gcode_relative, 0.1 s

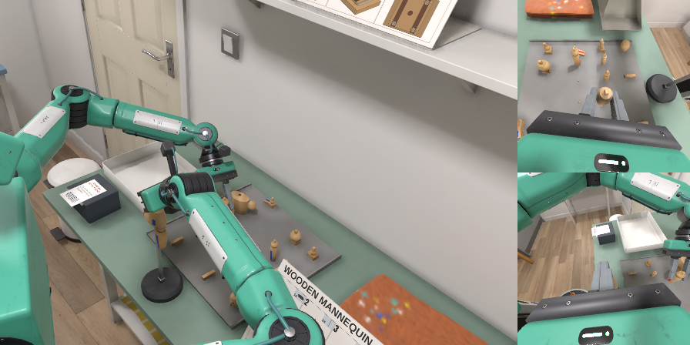R 384 230 1091, -27 79 -56, 95 32 1, 0. L 601 319 912, 4 -70 -71, -100 -4 -1, 25. Base. Camera 247 -639 1795, 34 73 -60, 92 -39 5

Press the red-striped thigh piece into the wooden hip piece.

T1 G91 G1 X0.0 Y0.0 Z0.0 A0.0 B0.0 C0.0 S1.0
T2 G91 G1 X-22.6 Y-0.5 Z7.6 A0.5 B0.0 C0.3 S1.0
